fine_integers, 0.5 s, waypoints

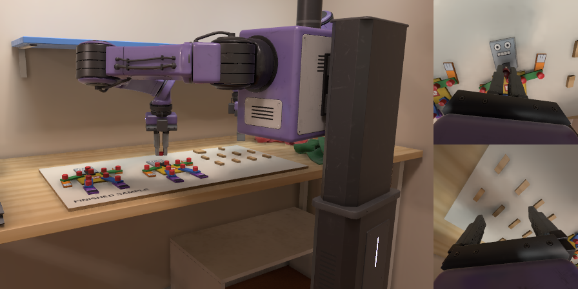R 419 -160 86, -1 0 -100, -70 71 0, 94. L 484 140 59, 11 -6 -99, -50 -86 -1, 15. Base. Camera -518 834 321, 72 -67 -19, -68 -73 1
41916,-16004,8584,11866,-29041,-51,9357,48391,14039,5868,30012,-8116,1860,1498,0,0,0

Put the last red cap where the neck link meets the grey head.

41920,-15997,8583,11866,-29040,-50,9357,48470,13844,4559,30014,-8115,1854,0,1,0,0
